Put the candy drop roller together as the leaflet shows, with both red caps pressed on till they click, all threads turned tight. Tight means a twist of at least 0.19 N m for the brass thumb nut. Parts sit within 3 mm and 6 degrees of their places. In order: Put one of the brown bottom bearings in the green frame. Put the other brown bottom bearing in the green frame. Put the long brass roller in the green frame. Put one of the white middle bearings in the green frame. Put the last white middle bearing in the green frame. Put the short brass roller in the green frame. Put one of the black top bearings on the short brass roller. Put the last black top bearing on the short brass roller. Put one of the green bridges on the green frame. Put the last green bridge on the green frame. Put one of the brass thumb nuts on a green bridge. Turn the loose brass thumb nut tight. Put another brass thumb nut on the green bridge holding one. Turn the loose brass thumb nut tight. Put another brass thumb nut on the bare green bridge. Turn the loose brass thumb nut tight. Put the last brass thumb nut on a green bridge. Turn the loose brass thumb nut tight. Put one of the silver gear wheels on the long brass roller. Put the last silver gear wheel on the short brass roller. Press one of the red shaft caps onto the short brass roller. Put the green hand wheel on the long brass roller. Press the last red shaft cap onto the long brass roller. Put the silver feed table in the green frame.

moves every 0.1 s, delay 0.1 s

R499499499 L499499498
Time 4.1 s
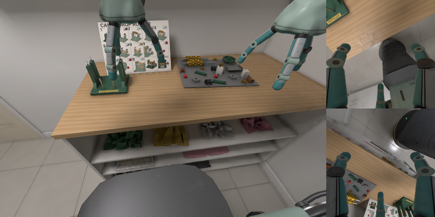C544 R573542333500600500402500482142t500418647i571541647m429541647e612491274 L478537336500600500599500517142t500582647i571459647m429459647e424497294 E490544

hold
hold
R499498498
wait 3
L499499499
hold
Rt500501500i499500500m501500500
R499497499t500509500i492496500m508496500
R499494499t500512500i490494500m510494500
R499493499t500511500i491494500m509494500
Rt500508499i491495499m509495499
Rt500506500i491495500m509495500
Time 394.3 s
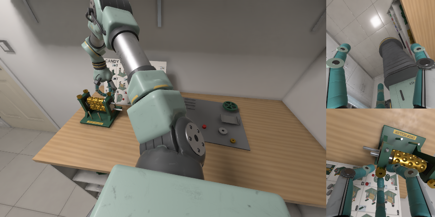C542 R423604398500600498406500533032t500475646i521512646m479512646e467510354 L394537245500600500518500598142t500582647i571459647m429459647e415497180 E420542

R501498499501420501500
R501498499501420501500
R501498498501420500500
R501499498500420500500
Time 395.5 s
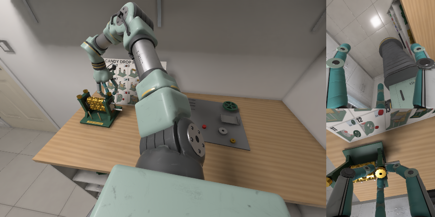C542 R423604398500600500569500428033t500476646i521512647m479512647e479518363 L394537245500600500518500598142t500582647i571459647m429459647e415497180 E420542

R501498498501420501500
R501498498501420501500
R502498498500420500500
R501498498500420500500
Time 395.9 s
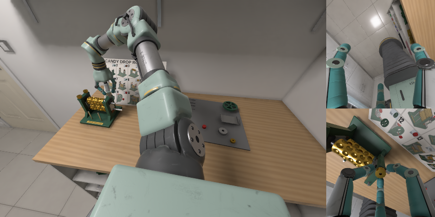C542 R423604398499600500600501508033t500476646i521512647m479512647e481520365 L394537245500600500518500598142t500582647i571459647m429459647e415497180 E420542

R502498499500420500500
R501499499500420501500
R502498499501420501500
R501498498501420501500
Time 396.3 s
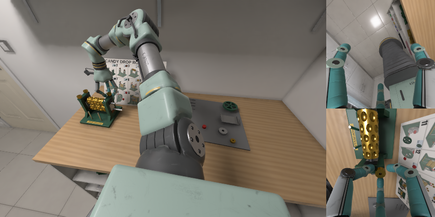C542 R423604398499600499557501582033t500476646i521512647m479512647e483522366 L394537245500600500518500598142t500582647i571459647m429459647e415497180 E420542

R502498498501424500500t500504500i496498500m504498500e500509503
R501498498500445500500t500511500i490494500m510495500
R501498499500471500500t500503499i495497498m506497498
R501498499t500501500i498499500m502499500
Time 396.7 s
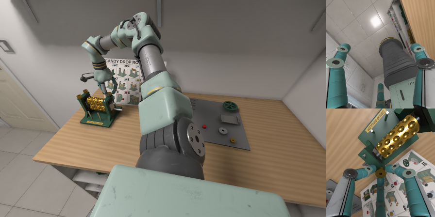C542 R423604398499600499481501598022t500481647i516510647m483509647e484524367 L394537245500600500518500598142t500582647i571459647m429459647e415497180 E420542

R501498499500504500500t500505498i494496497m506497497
R501498498500526500500t500512496i487492494m514493494
R501498498500550500500t500518492i480488489m521489489
R501498498500569500500i480489488m520489488
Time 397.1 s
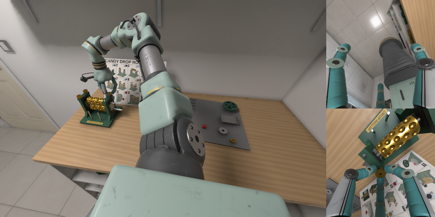C542 R423604398499600499493501600020t500482647i516508646m485508646e484524367 L394537245500600500518500598142t500582647i571459647m429459647e415497180 E420542

R501498498500577500500
R501498499500580500500
R501498499500581500500
R501498499500581500500i481488488
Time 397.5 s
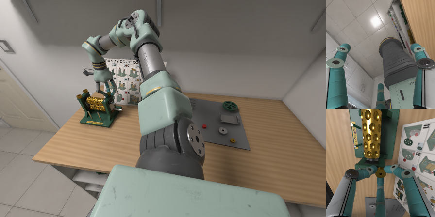C542 R423604398499600500569501572019t500482646i515509646m485508646e483522366 L394537245500600500518500598142t500582647i571459647m429459647e415497180 E420542

R501498499500580499500
R501498499500580499500e491497496
R501498499500580499500
R501498499500580500500
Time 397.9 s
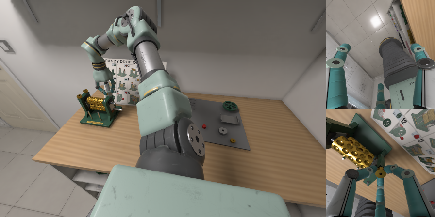C542 R423604398500600500600500492019t500482646i515509646m485508646e481520365 L394537245500600500518500598142t500582647i571459647m429459647e415497181 E420542

R501498499500580500500
R502497499500580500500
R502497499500581500500
R502498499500581499500
